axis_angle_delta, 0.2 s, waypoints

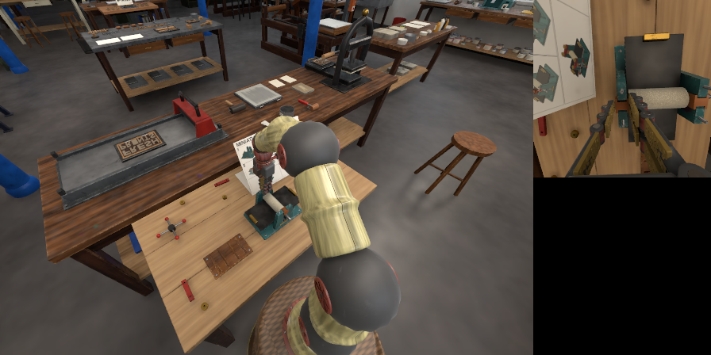R 592 -135 135, 0 -1 -100, -98 -18 1, 26. Base. Head -29 48. Camera 47 152 906, 58 -32 -75, -48 -88 0

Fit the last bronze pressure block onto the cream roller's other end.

position: 0.0 0.0 0.0; rotation: 0.34 -0.77 0.54 0.1; gripper: 3.5
base: 0.0 0.0 0.0
